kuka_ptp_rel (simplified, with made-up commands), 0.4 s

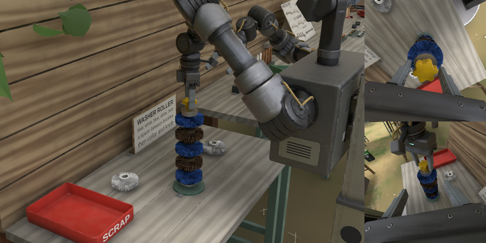R joints 80 41 -43 122 -69 18 -85, 461 -87 420, 8 84 -53, 100 -9 0, 80. L joints 139 5 -128 107 -46 38 -127, 475 77 340, 0 0 -100, -69 73 0, 60. Torso joints 700. Camera -326 1299 914, 51 -76 -41, -83 -56 0

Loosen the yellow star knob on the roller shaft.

L: PTP_REL {A1 -0.04, A2 0.04, A3 -0.21, A4 -0.16, A5 0.28, A6 0.27, A7 -4.39}
L: GRIP(34.4)
